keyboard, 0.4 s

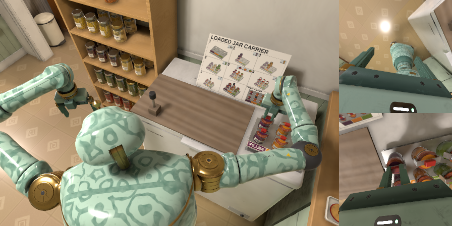R 428 852 599, 0 100 0, 88 0 -48, 21. L -399 720 551, 0 100 0, 99 0 10, 110. Base. Camera 968, -3 80 60, 100 4 0

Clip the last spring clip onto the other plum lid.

R> r11 x11
